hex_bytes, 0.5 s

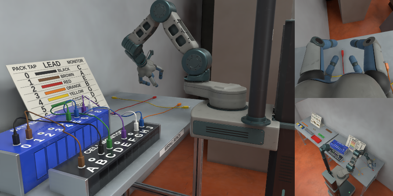R 37 245 1502, 40 67 62, 26 56 -78, 58, tips 0 -39 157, 39 0 158, 0 38 157, -38 0 157. Base. Camera 360, 0 23 97, 100 1 0

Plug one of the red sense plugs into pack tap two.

687915AE782C83D6C7A2B800800800800800800800800800800800800800800800
